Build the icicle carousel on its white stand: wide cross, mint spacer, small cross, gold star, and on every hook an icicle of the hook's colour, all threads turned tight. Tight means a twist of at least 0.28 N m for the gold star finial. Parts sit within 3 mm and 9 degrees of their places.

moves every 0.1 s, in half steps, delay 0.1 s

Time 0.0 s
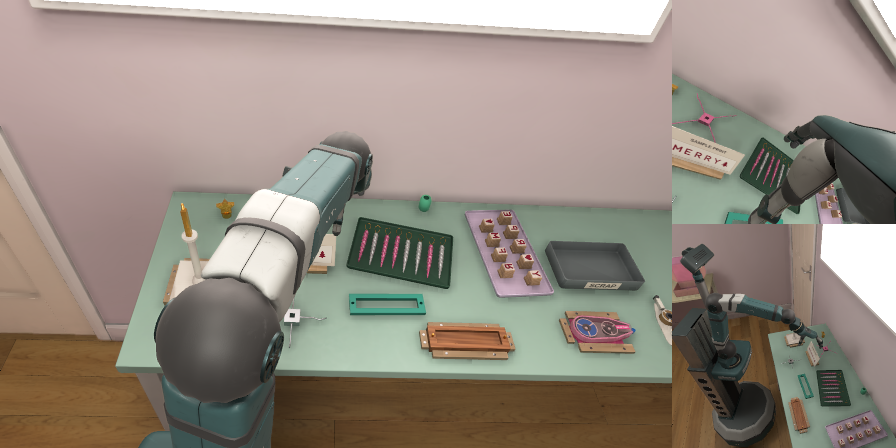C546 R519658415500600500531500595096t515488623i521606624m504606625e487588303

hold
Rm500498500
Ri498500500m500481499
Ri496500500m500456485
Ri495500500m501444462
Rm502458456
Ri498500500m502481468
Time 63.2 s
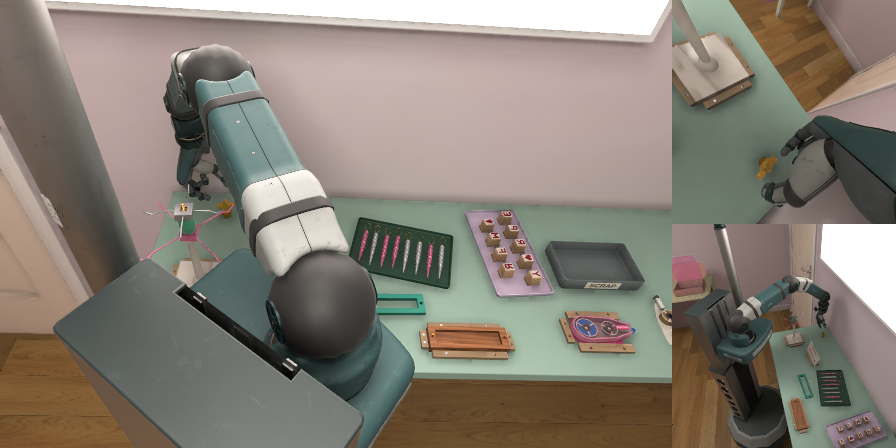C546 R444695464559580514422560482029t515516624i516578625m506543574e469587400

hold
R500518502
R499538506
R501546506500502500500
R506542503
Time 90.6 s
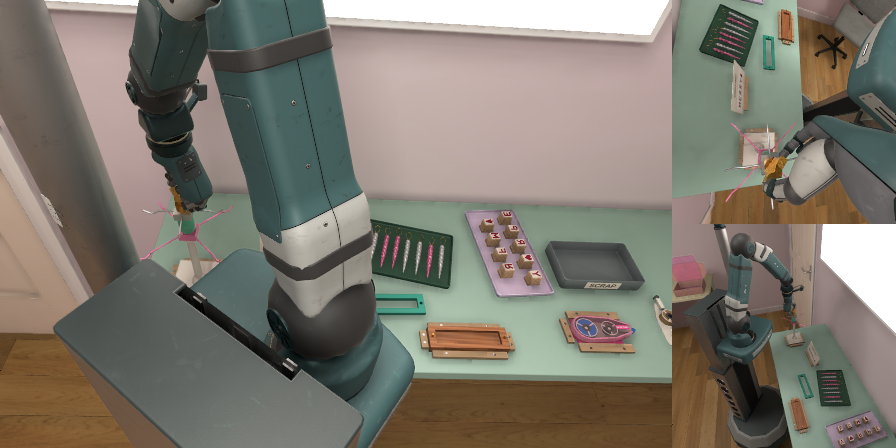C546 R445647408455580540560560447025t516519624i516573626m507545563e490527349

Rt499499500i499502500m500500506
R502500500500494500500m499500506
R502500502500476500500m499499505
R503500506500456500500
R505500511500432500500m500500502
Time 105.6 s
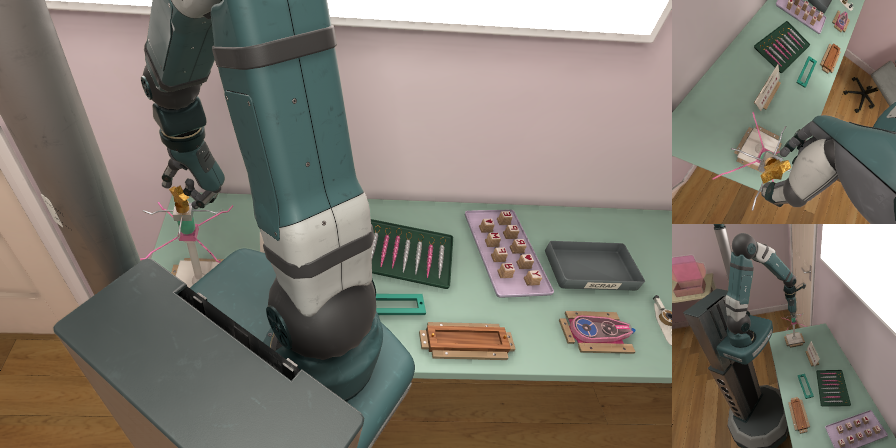C546 R446648409440580504580560495028t515517624i516576626m506543574e490528351

R499500514500404500500
R497500514500404500500
R493500511502402500500
R489500511502400500500
R489498509500398500500
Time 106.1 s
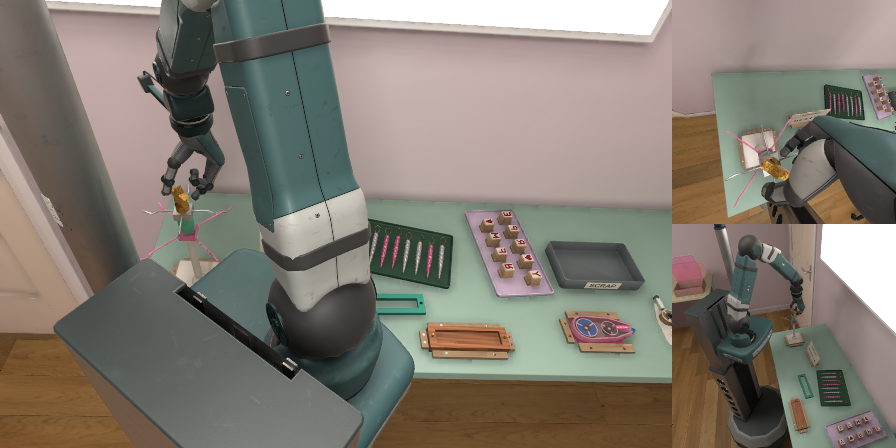C546 R445648410460580455552560560028t515517624i516576626m506544574e489530357

R487500507500394500500
R486500505500392500500
R486500501500390500500
R486500497500390500500
R486500495500394500500
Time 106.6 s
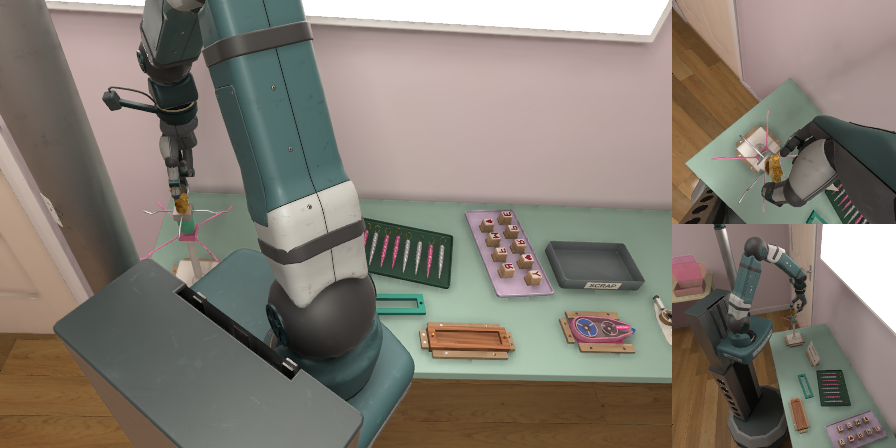C546 R443648411518580442476560576028t515517624i516576626m506544574e484534362

R488500495502410500500
R493500493500434500500
R496498496500466500500
hold
hold
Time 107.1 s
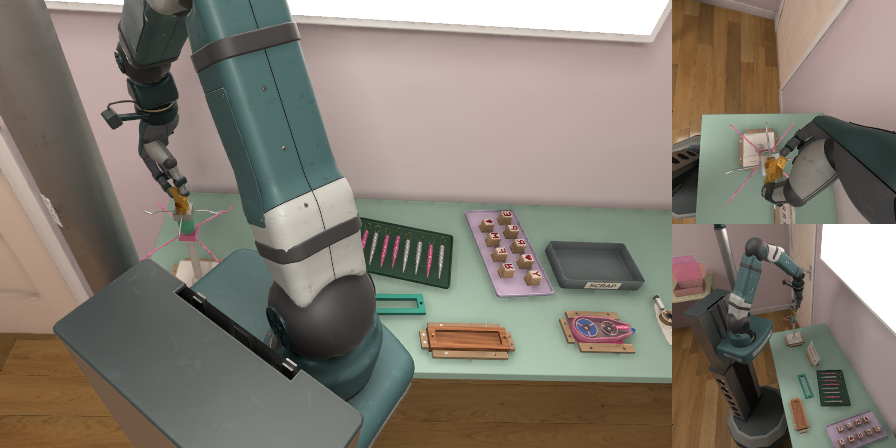C546 R442647410543580459442560555028t515517624i516576626m506544574e481535362

Rt500501500i500499500
Rt500505500i500495500
hold
Rt500504500i500495500
Rt500504500i500495500
Ri499495500
Rt499504500i499500500
Rt500508499i501491498m500500499
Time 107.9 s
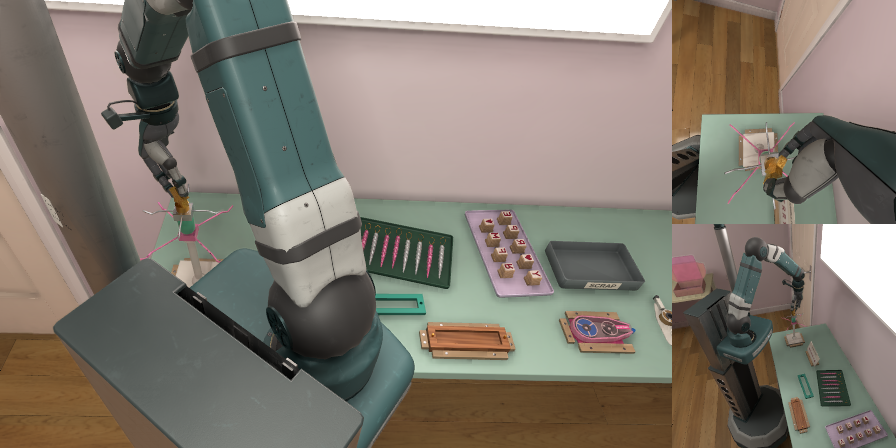C546 R442647410543580458443560556019t515523625i515570626m506544574e481535362

Rt502521494i503478493m500500497
Rt503532488i505466486
Rt503534487i505466485m500500497
Rt504535487i505465485m500500497
Rm500500497
Rm500500497
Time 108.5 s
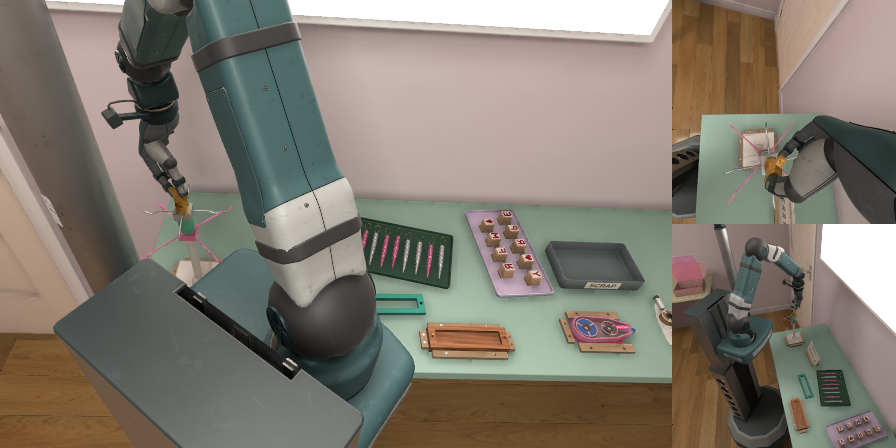C546 R442647410543580458443560556016t515525624i516568625m506544569e481535362

Rm500500497
hold
Rm500500497
R504502500500512500500
R506502503500534500500
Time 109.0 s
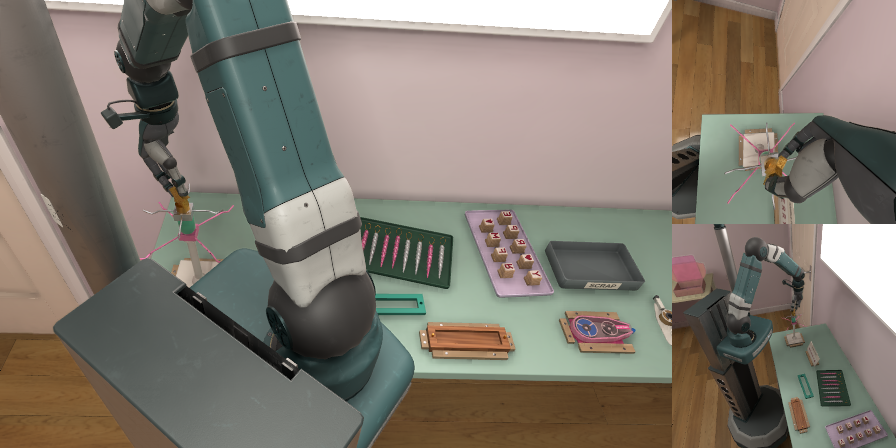C546 R442647411542580457444560557016t515525624i516568625m506544565e481535362

R508500503500556500500t505535486m500501498
R512500503500576500500
R514502503500588500500
R514502501500590500500
R514502499500588500500
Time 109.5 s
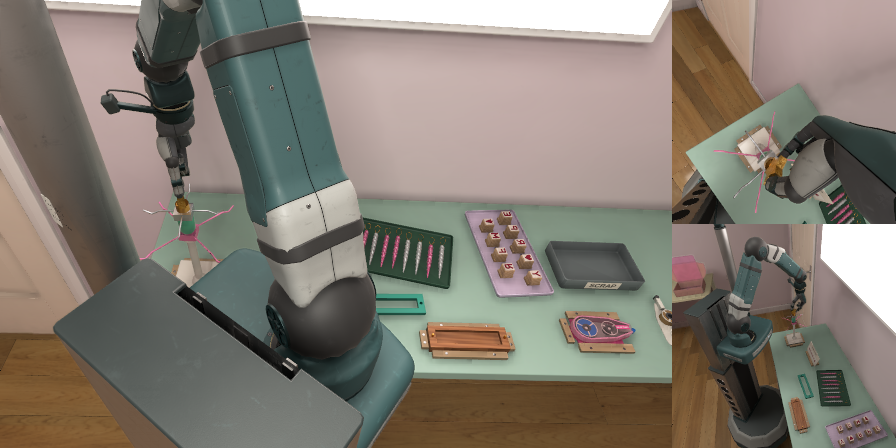C546 R444647411504580440494560580016t514525624i516568625m506545563e485533361

R514502497500586500500
R513500493500586500500
R511500491500584500500
R511502491500582500500
R509502491500582500500
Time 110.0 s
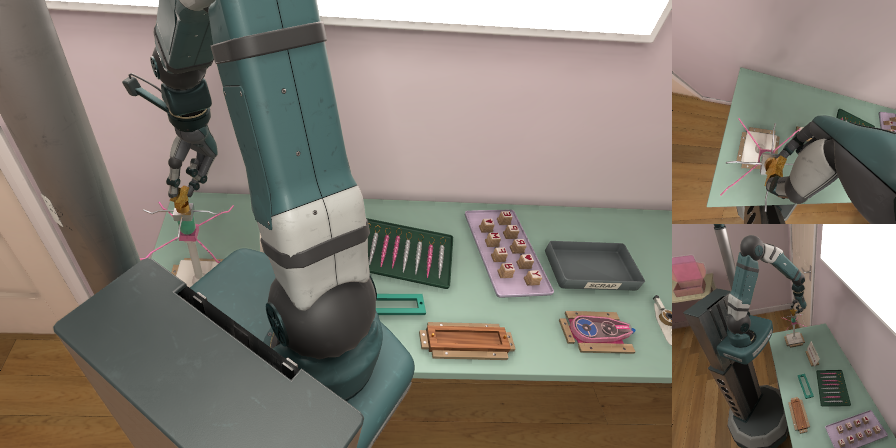C546 R445647410460580455553560560016t512525624i516568625m506545563e489530357

R507502491500568500500
R505502492500546500500t510535486i505467486
R503502494498530500500
R501502494498526500500
R501500494498526500500
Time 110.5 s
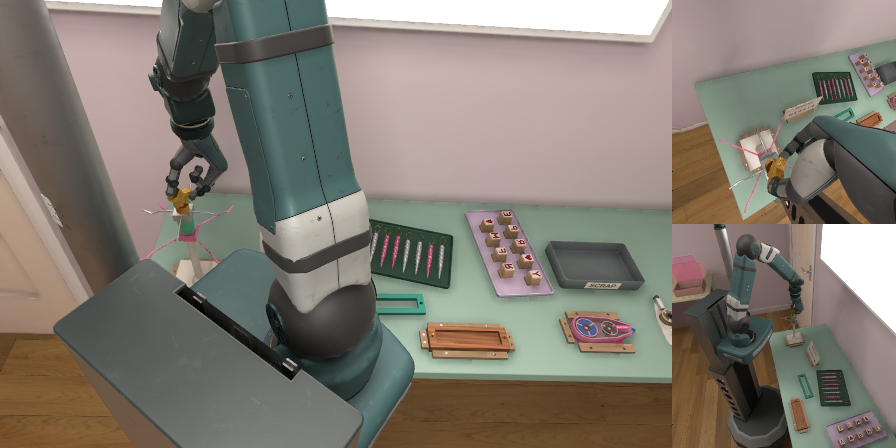C546 R446647410444580476573560532017t510524624i515567625m506545563e490529354

R501500494498526500500
R501502494498526500500t513537486i506468487
R500502496498526500500
R498502496498526500500
R499502494500528500500
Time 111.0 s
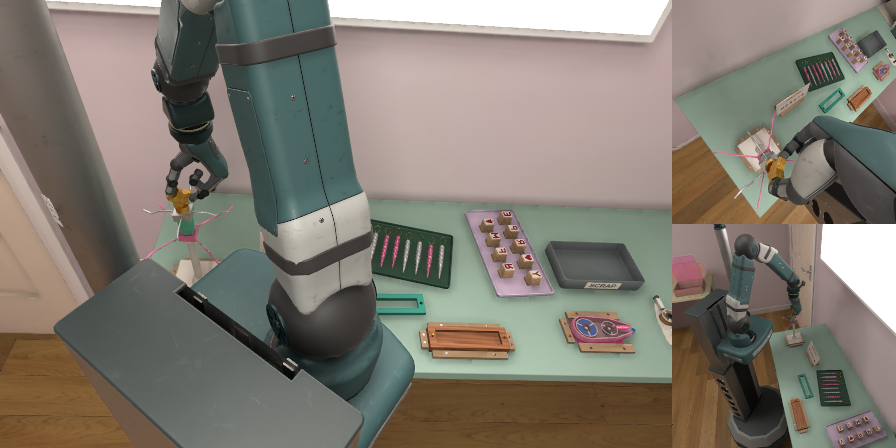C546 R446647409440580490578560514017t509524624i516567625m506545563e491528352

R499502494500528500500t515537485
R499502494498526500500
R498502496498526498500
R498502496498526500500t517537485
R500500500500492500500
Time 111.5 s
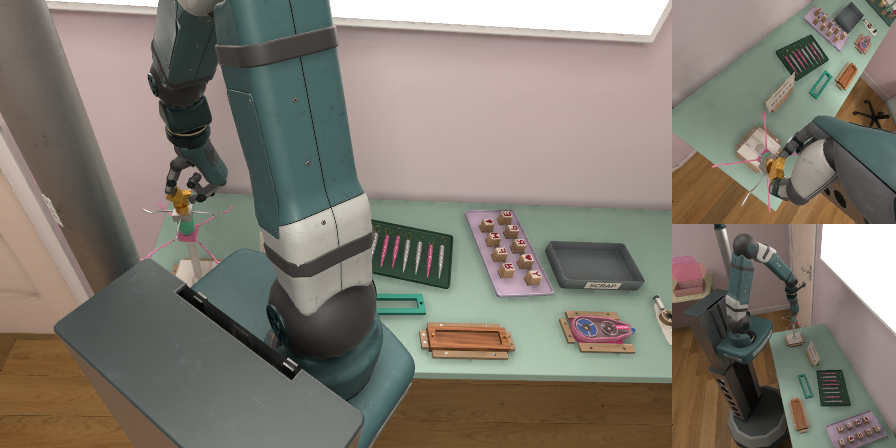C546 R446647409439579504579561496016t509524624i516567625m506545563e491528351

hold
hold
R498500500
hold
R498500498500506500500t516537485
R496500496498514498500
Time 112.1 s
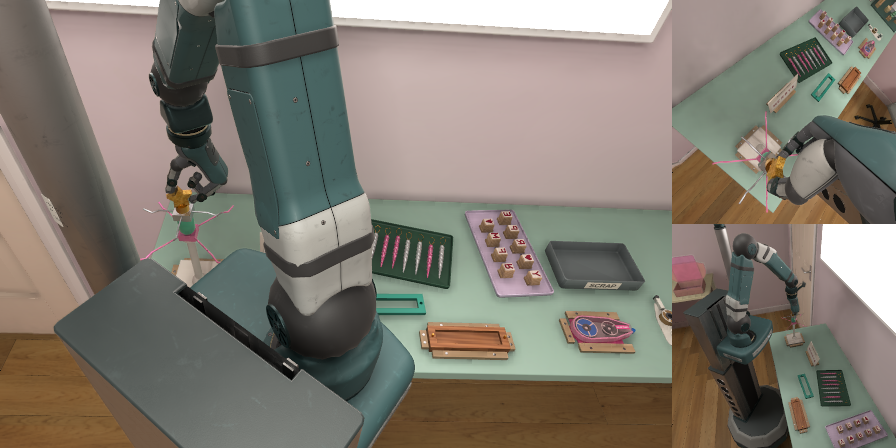C546 R446647409439579500579561503017t511524624i516567625m506545563e491528351

R494502495496522498500
R495502493498532498500
R497502494498540500500
R497502492498542500500
R497502494498538500500
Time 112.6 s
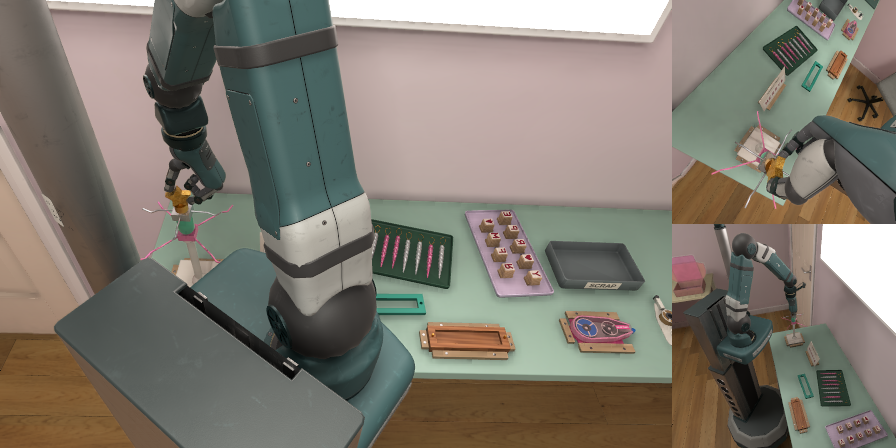C546 R446647408441580514578560482017t512524624i517567625m506545563e491528350

R496502496498528500500
R500500500500500500500t519537484i504468486
R500500500
hold
hold
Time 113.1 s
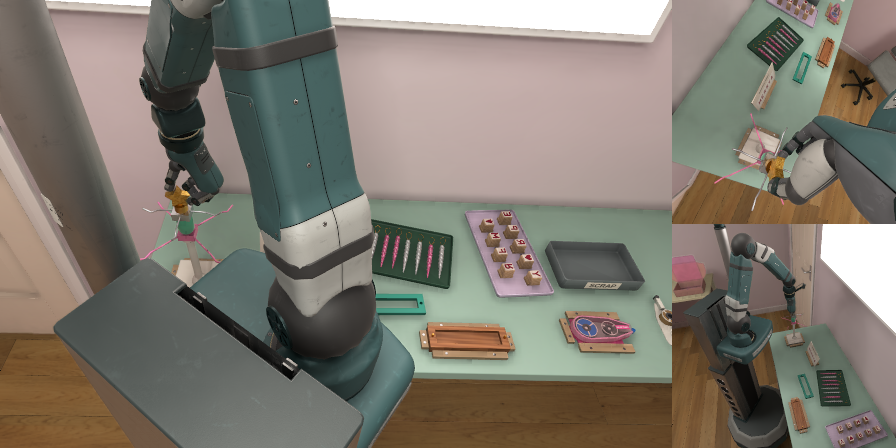C546 R446647408442579519576561476017t511524624i517567625m506545563e491527350

hold
Rt517536486i504469487
Rt510518496i501485496
Rt500499500i501500500
Rt500498500i501502500
Rt501496500i500504500
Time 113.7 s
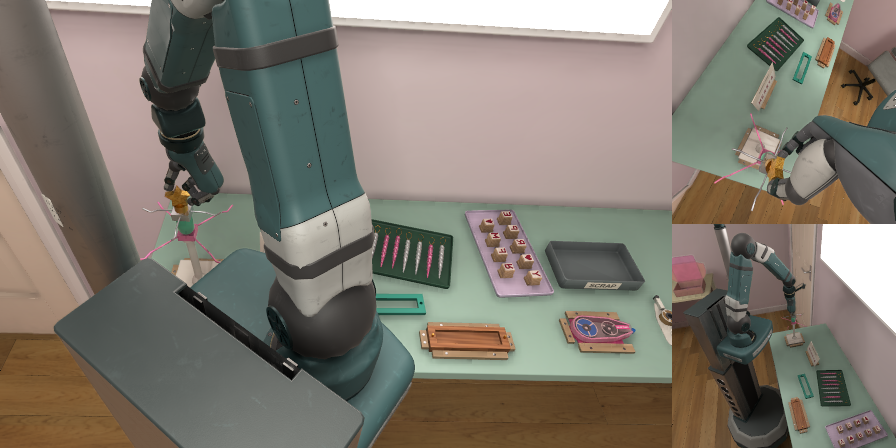C546 R446647408442579519576561475020t510522624i517569626m506545563e491527350

Rt503490500i499510500m500499503
Rt503492500i498511500m500499507
Rt503496500m500498507
Ri499501500m500500506
Rt502502500i500497500m500500505
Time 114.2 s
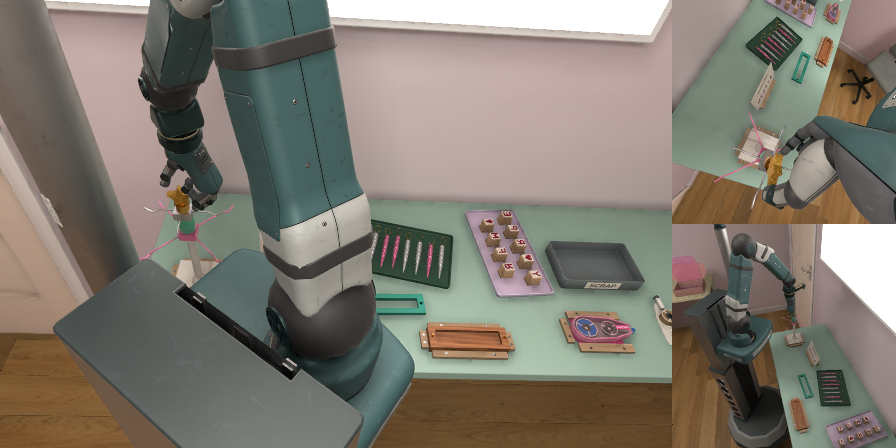C546 R445647408443580519576560475032t514515624i515580626m506543570e491527350

Ri500497500
R504492498
R513480495500502500500
R517462494
R517446494500504500500
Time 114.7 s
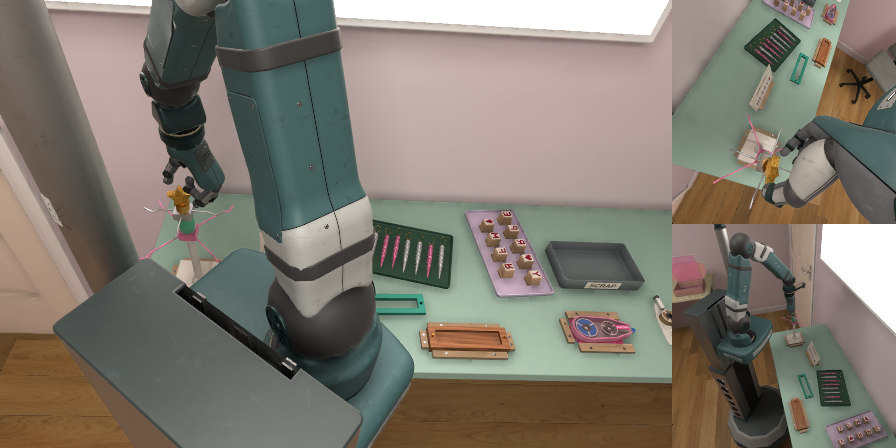C546 R448643407443580520575560474029t515516624i515578626m506543574e494526346

R510426497
R504408500
R502398500
R500396500500500500500
R498396502
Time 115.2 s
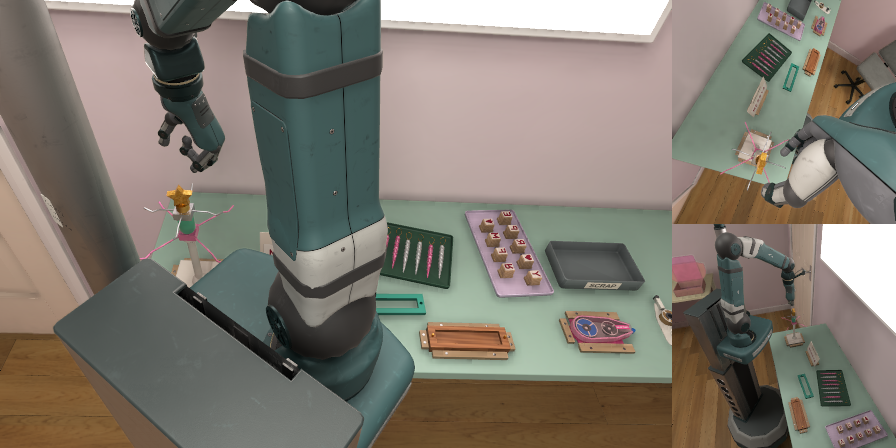C546 R449618407443579521575561473029t515516624i515578626m506543574e502523334

R498396502
R500400500
R502410500
R502428500
R500450500
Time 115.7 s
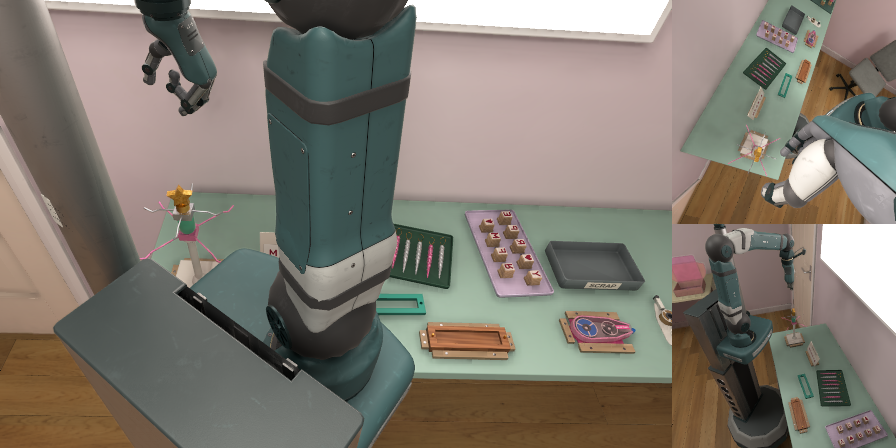C546 R449593407443579521575561473029t515516624i515578626m506543574e507522328

R500470500
R500488500
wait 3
Ri500498499
Ri500499500
hold
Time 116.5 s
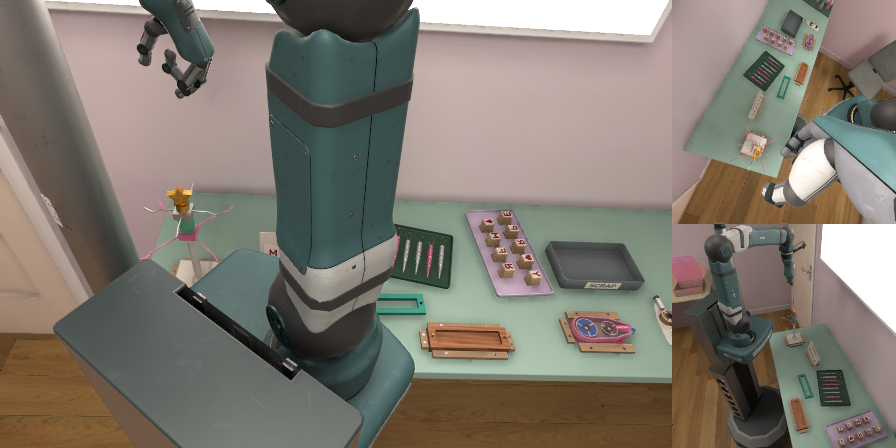C546 R449589407443580521575561473029t515516624i515577626m506543574e507522328

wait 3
B500500499
B500500494
B500500484
B500500473
B500500462
R502500500 B500500453
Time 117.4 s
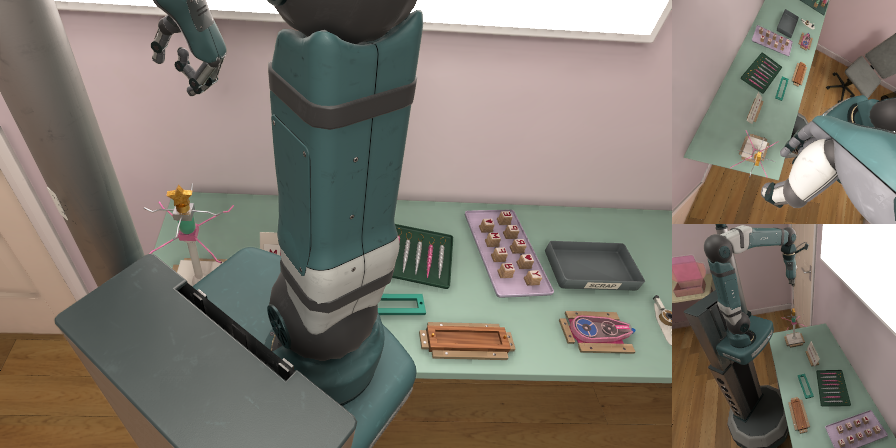C546 R456589410445580525573561467029t515516624i515577626m506543574e508522327

B500500445
R502498500 B500500438
B500500431
R502500500 B500500426
B500500423
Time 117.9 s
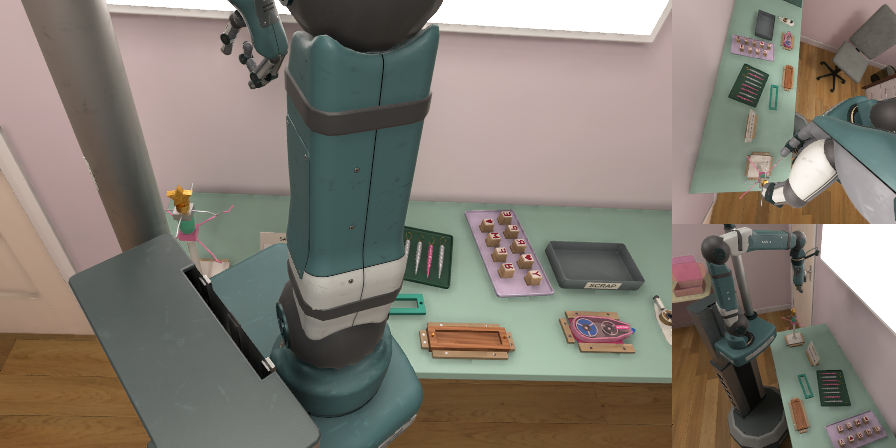C546 R481589418453580538563561451029t515516624i515577626m506543574e511522324

B500500421
B500500420
B500500421
B500500424
B500500428
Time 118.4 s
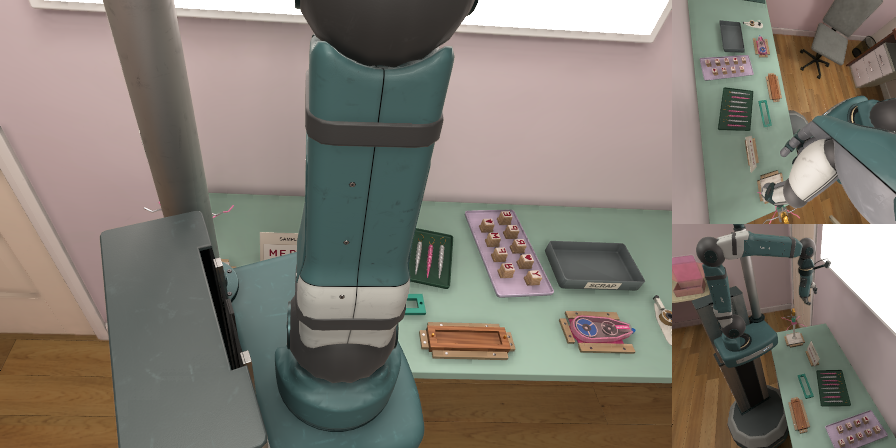C546 R512589419466580550546561435029t515516624i515577626m506543574e513522320

B500500432
B500500439
B500500447
B500500456
B500500465
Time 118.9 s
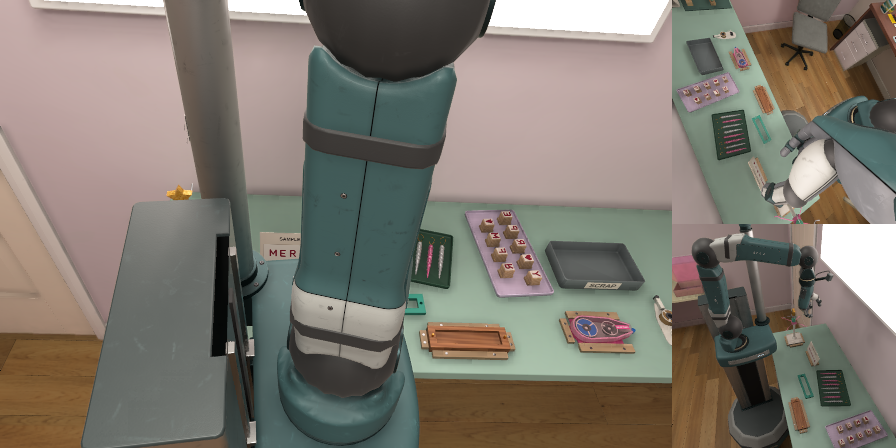C546 R535589413477580556530561426029t515516624i515577626m506543574e514522317

B500500476
R498500500 B500500486
R498500502 B501500495
B507500500
R500500500 B516500501
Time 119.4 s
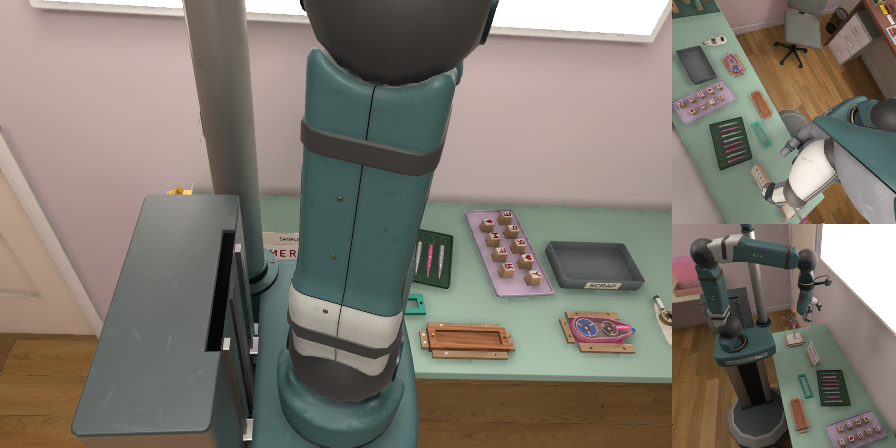C546 R540589412480580557527561425029t515516624i515577626m506543574e515522317

B525500501
B534500501
B543500501
B550500501
B556500501
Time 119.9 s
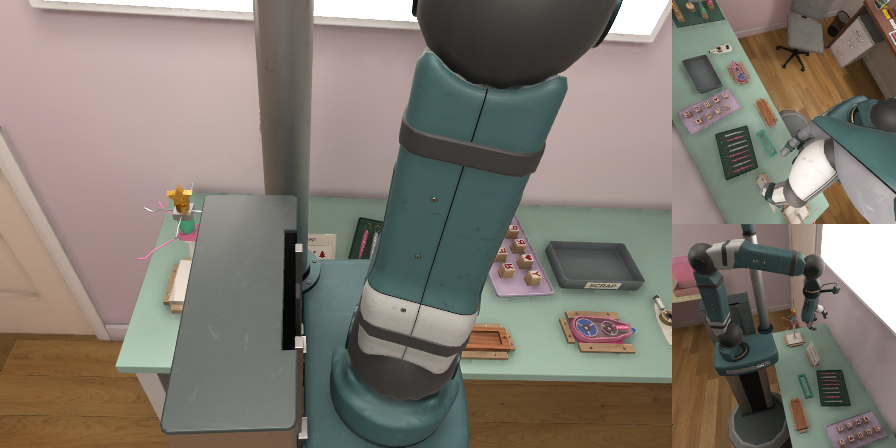C546 R560589413480580557527561425029t515516624i515577626m506543574e535522318

B561500501
B564500501
B567500501
B569500501
B569500501
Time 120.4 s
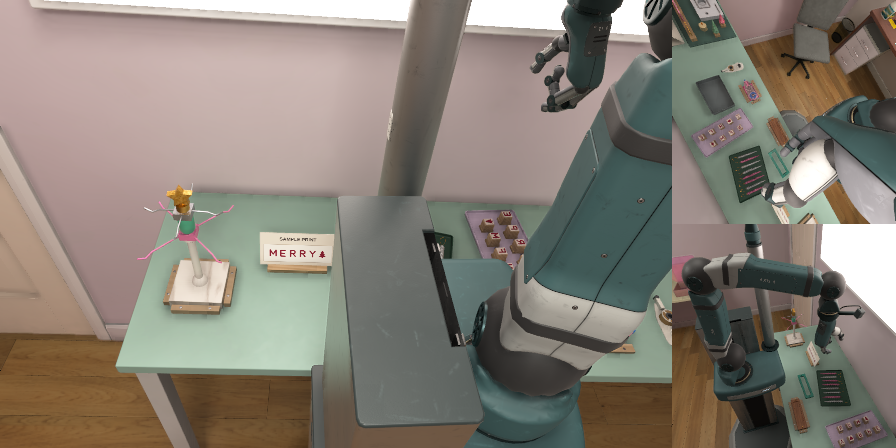C546 R595589415480580557527561425029t515516624i515577626m506543574e571522320

B567500501
B564500501
B561500501
B556500501
B549500500
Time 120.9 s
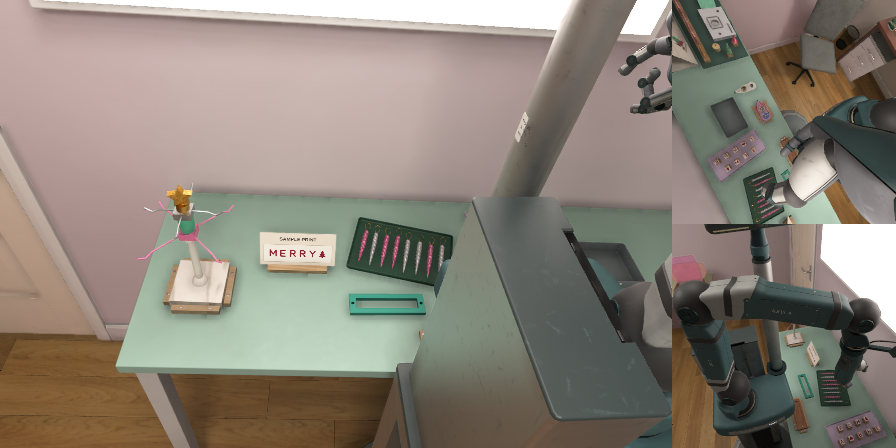C546 R629589418480580557527561425029t515516624i515577626m506543574e605522323

B542500500
B535500500
B526500500
B516500500
B507500500
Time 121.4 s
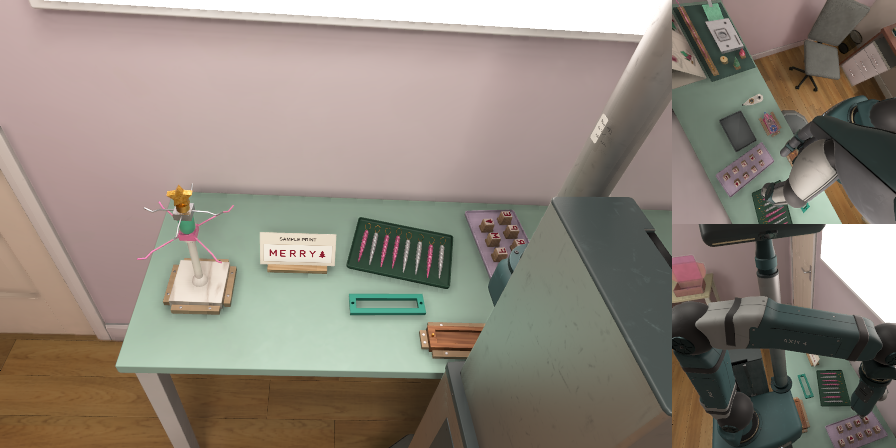C546 R647589419480580557527561425029t515516624i515577626m506543574e622522324

hold
hold
hold
hold
B500500501
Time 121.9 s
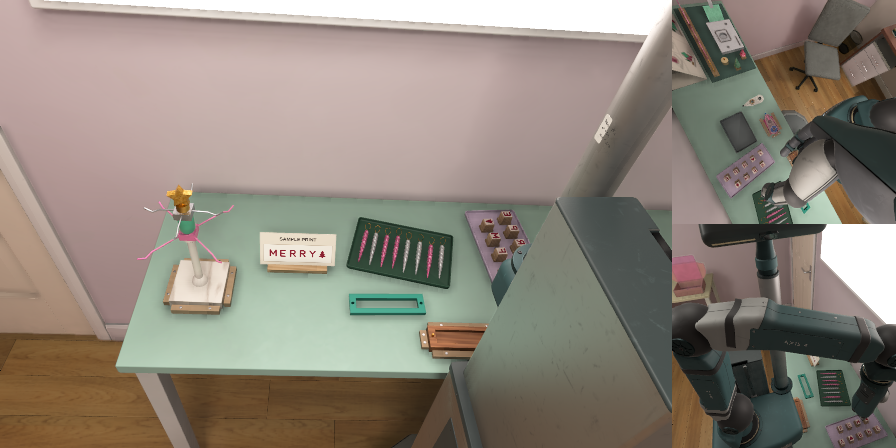C546 R646589419480580557527561425029t515516624i515577626m506543574e622522324

B502500506
B505500514
B507500522
B509500529
R498500500 B511500536
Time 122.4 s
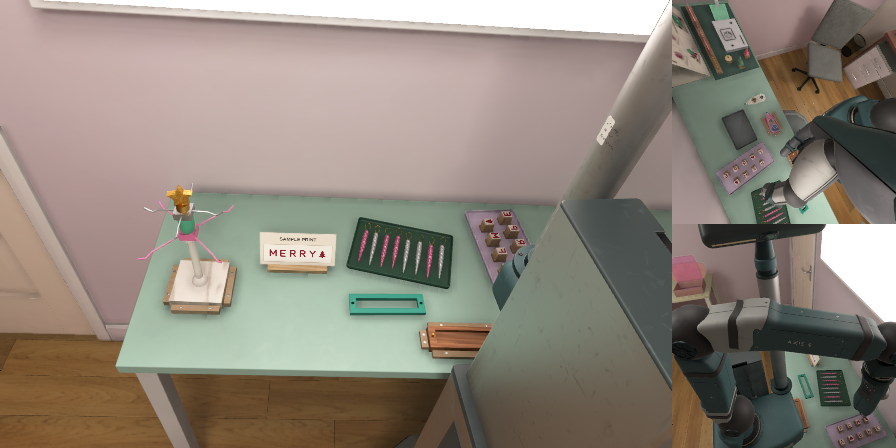C546 R643589421476580556532561427029t515516624i515577626m506543574e625522325

B514501543
B516501549
B517501554
B519501559
R498500500 B521501565
